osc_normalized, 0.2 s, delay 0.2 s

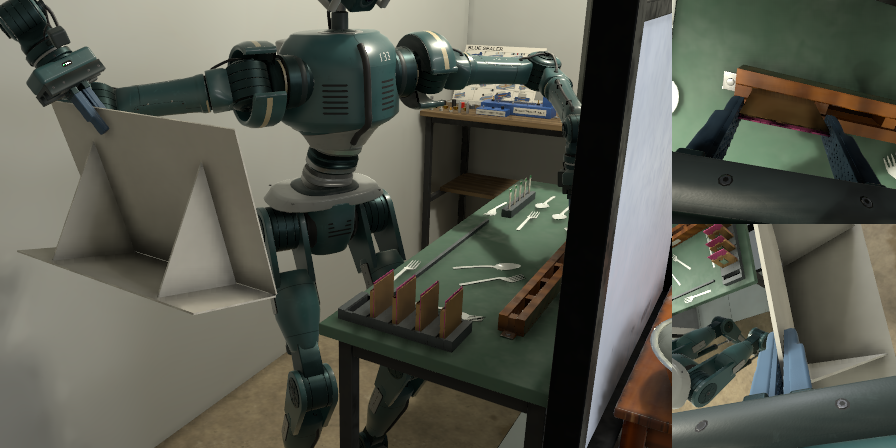R 259 -557 392, 37 46 -81, 48 -84 -26, 3. L 375 428 93, 8 5 -100, 50 -87 -1, 72. Base. Camera 1429 -716 623, -84 42 -34, 45 89 -1

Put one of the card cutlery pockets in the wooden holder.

[0.000, 0.000, 0.000, 0.000, 0.000, 0.000, 1.00, 0.000, -0.002, -0.020, 0.000, 0.000, 0.000, -0.21, 0.000, 0.000, 0.000]
